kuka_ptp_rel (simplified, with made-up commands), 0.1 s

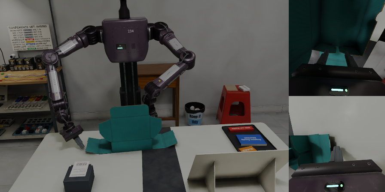R joints 58 55 -118 72 -11 19 115, 436 -305 28, 20 46 -86, 2 -88 -47, 0. L joints 59 29 -97 85 -64 -25 57, 407 111 84, 0 0 -100, -100 -9 0, 54. Torso joints 877. Base. Camera 1690 23 846, -92 4 -38, 7 100 -4

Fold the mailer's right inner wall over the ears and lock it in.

R: PTP_REL {A1 -1.56, A2 -1.27, A3 1.02, A4 -1.05, A5 1.02, A6 0.87, A7 0.50}
R: GRIP(0.5)
L: GRIP(55.6)
